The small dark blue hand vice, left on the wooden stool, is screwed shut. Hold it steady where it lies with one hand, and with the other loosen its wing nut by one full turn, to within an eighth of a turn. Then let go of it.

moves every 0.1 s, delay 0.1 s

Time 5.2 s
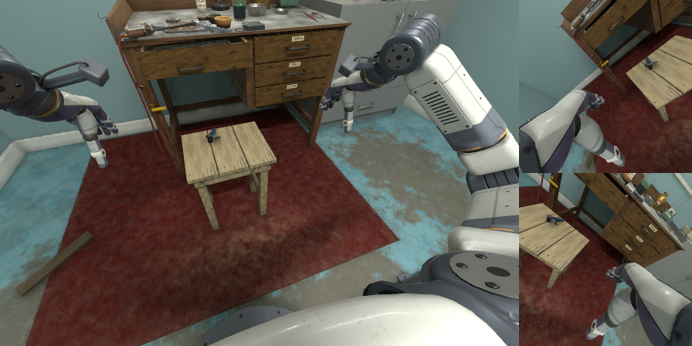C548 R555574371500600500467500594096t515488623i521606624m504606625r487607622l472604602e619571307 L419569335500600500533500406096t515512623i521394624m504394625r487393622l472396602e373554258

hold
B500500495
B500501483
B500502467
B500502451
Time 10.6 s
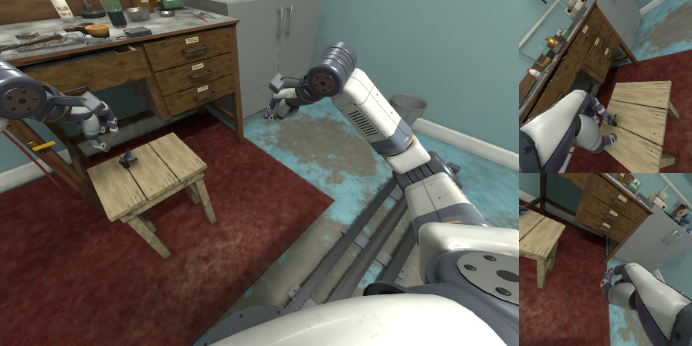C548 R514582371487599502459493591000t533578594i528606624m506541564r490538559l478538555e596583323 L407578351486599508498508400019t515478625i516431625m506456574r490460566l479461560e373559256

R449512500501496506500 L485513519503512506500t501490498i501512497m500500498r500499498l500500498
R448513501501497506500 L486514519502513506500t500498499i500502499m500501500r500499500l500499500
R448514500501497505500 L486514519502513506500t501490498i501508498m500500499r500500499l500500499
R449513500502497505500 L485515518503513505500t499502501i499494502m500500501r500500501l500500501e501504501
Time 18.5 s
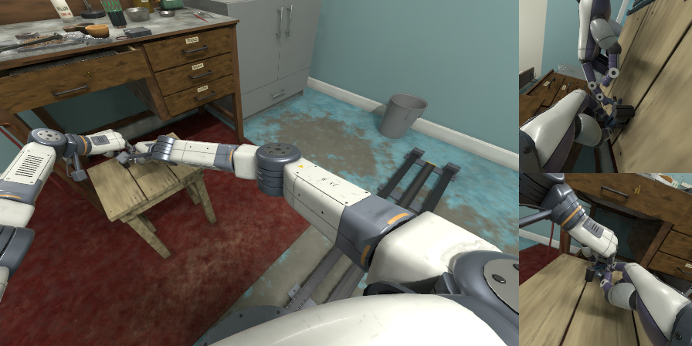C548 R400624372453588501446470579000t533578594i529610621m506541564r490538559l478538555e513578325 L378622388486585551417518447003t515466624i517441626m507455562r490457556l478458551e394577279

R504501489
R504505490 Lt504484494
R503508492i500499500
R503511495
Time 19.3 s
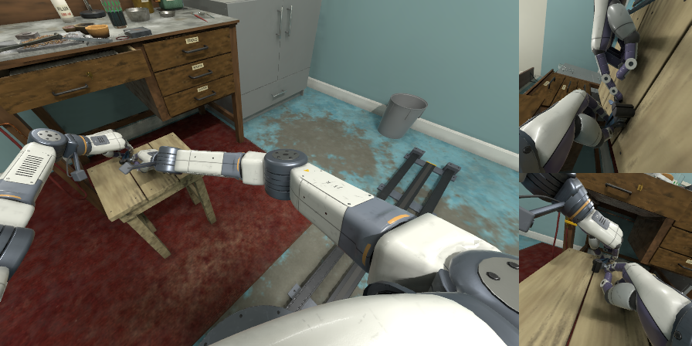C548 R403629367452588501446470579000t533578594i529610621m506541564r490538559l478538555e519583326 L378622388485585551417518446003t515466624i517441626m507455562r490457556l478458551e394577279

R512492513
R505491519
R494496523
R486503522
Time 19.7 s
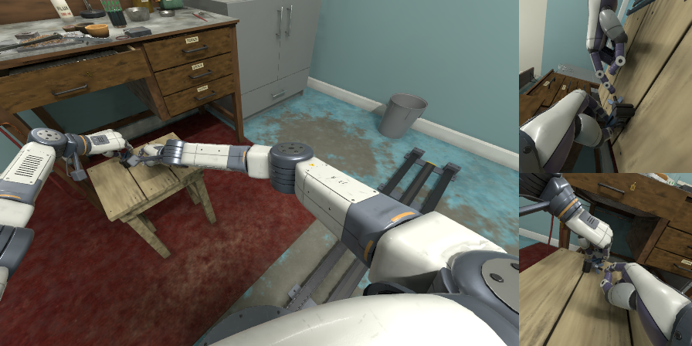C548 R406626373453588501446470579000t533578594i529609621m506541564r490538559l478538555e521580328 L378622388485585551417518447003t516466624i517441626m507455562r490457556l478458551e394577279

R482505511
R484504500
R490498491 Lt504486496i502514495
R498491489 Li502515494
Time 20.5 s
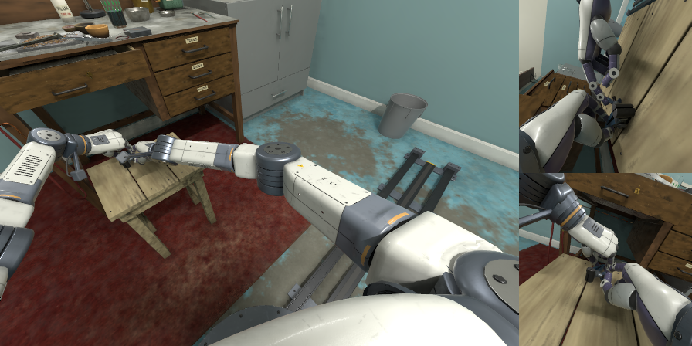C548 R400623372452588501446470579000t533578594i529610621m506541564r490538559l478538555e513577325 L378622388486585551417518447004t516467624i516441626m507455562r490457556l478458551e394577279

R503501489 Lt503484494i502516494
R504503491i500498500 Lt504483494i503517494
R506500496 L500500500
R510495502i500498501 L500500500499500501500
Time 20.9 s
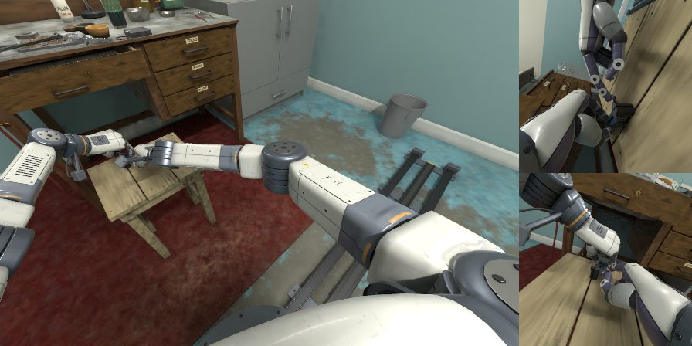C548 R401623368452588501446470579000t533578594i529610621m506541564r490538559l478538555e517578327 L378622388485585551417518447003t516466624i516441626m507455562r490457556l478458551e394577279

R511491507 L502500501497500507500
R510488508 L504501501495500513500t503486496i502515495
R509488506 L503501501497500511500t502491498i501509497
R509490501
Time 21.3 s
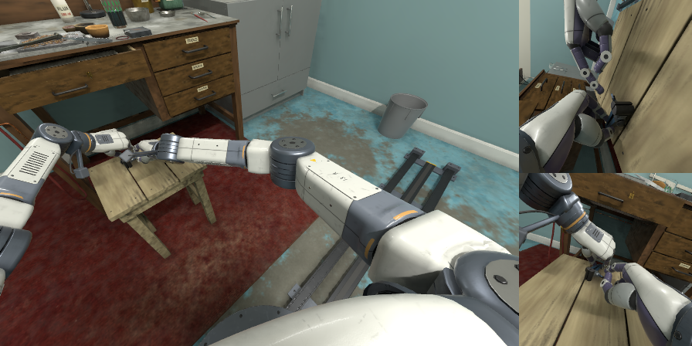C548 R405620371452588501446470579000t533578594i529609622m506541564r490538559l478538555e521577330 L379622388476585547416506446003t517466624i516441626m507455562r490457556l478458551e393577278

R506495500
hold
hold
R500500500
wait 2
L500501500
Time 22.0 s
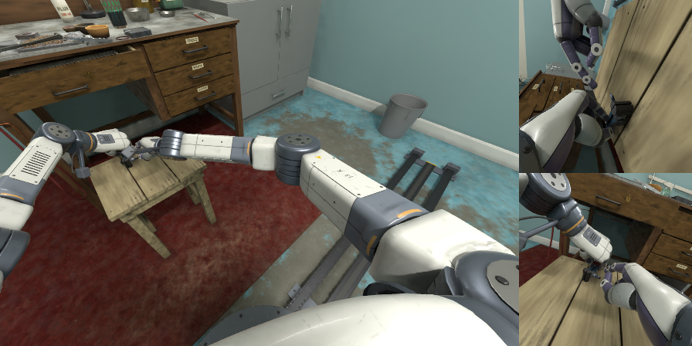C548 R407618371453588501446470579000t533578594i529609622m506541564r490538559l478538555e524576331 L379622388474584547416504446004t517467624i516441626m507455562r490457556l478458551e393577278

Lt500491497
hold
hold
R505496501 L500501500499500501500t501496499i501505499
R511490501 L500500500t501500500i500501500
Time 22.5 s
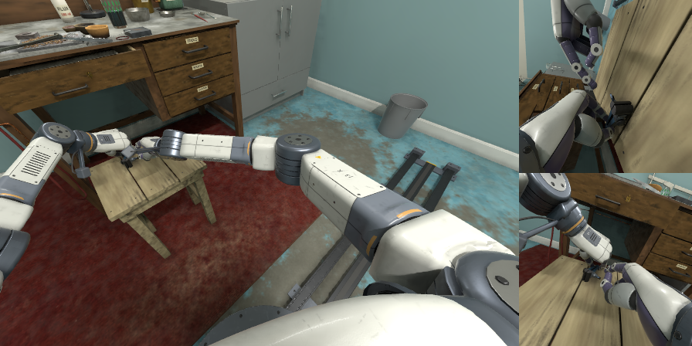C548 R407618371453588501446470579000t533578594i529609622m506541564r490538559l478538555e524576331 L379622388474584547416504446004t516466624i516441626m507455562r490457556l478458551e393577278

R519482499 L500500500499500501500t501502500i500498500
R524478495 L500498500t500504500i499496499
R530475490 L500490500t500510500i500489499m500500502r500501502l500501501
R533476484 L501480500t499515500i500483499m500503504r500504504l501502505
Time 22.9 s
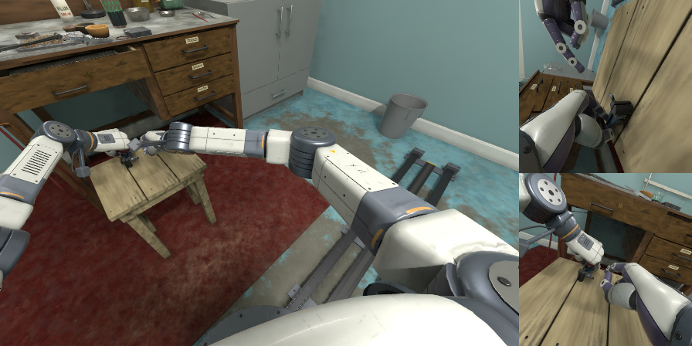C548 R415610370452588501446470579000t533578594i529609622m506541564r490538559l478538555e532574334 L379622388473585546416503446009t517470624i515437625m507455562r490457556l478459551e393576278

R535478479 L501469497t499512500i500488500m500501507r500501505l500501504e487486491
R533482476 L503462492m500500506r500501503l500501503
R529487478 L505460483t499502500m500500506r500499504l500501504
R522491481 L509463475500500500500m500500505l501501504
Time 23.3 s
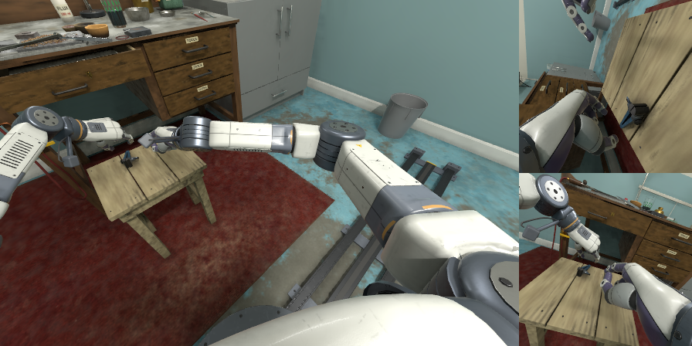C548 R429601361452588501446470579000t533578594i529609622m506541564r490538559l478538555e547572338 L380609386473585546416503446028t516483624i515423625m507456570r490459561l478460555e388572275

R513497489 L511471467r500499503
L513479465r500500502l501500502
L512487468
L509492475r500501501
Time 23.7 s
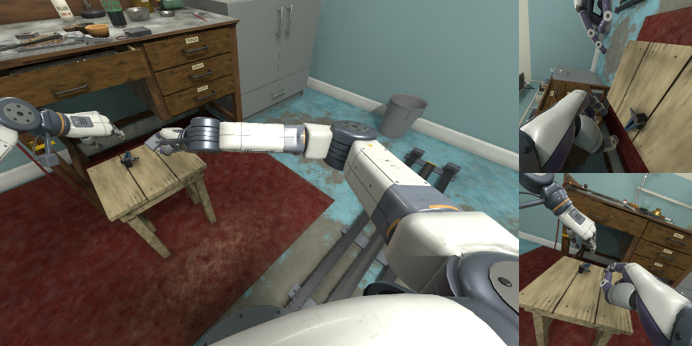C548 R434600357452588501446470579000t533578594i529609622m506541564r490538559l478538555e554572338 L384598373472584546416502446029t515483624i515423625m507457574r490458565l479461559e377569262

R500500500 L505496486r500501501
hold
hold
hold
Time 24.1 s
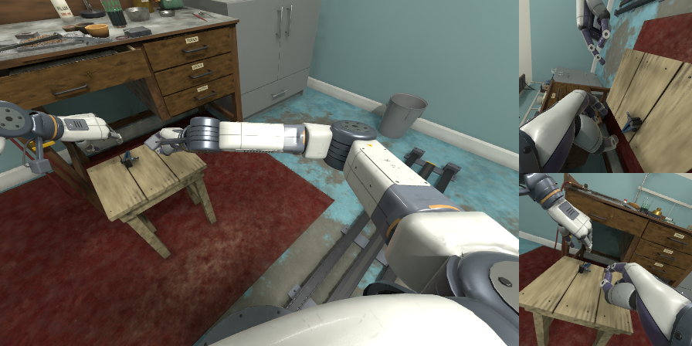C548 R434600357453588501446470579000t533578594i529609622m506541564r490538559l478538555e554572338 L386596368473584546416502446029t515483624i515423625m507457574r490459566l479461560e374569255

hold
hold
hold
L500499500
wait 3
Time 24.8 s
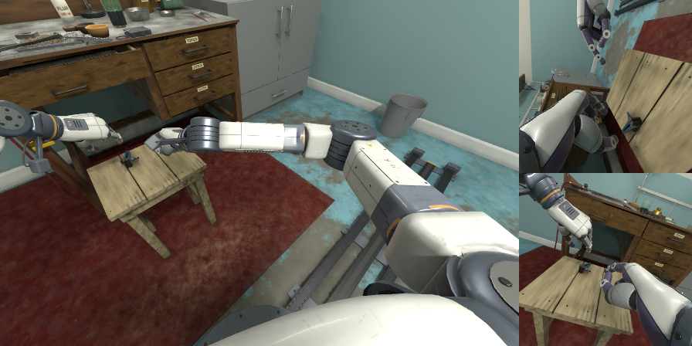C548 R434600357453588501446470579000t533578594i529609622m506541564r490538559l478538555e554572338 L386596368473585546416502446029t515483624i515423625m507457574r490459566l479461560e374569255

hold
hold
hold
hold
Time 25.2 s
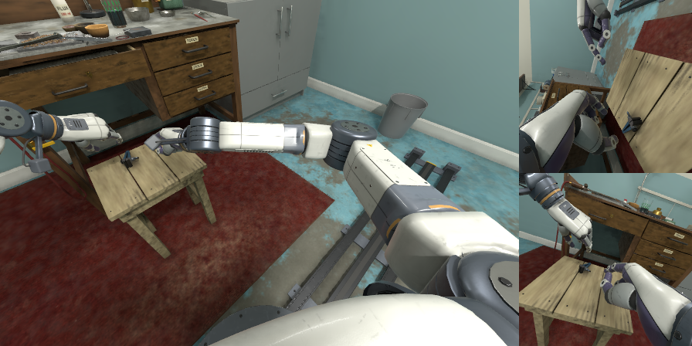C548 R434600357453588501446470579000t533578594i529609622m506541564r490538559l478538555e554572338 L386596368473585546416502446029t515483624i515423625m507457574r490459566l479461560e374569255

hold
hold
hold
hold
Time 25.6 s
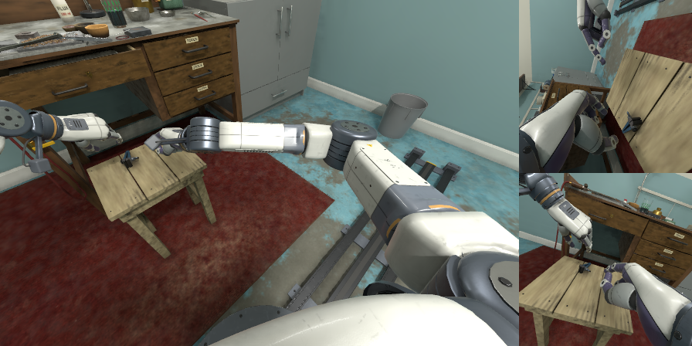C548 R434600357453588501446470579000t533578594i529609622m506541564r490538559l478538555e554572338 L386596368473585546416502446029t515483624i515423625m507457574r490459566l479461560e374569255

done
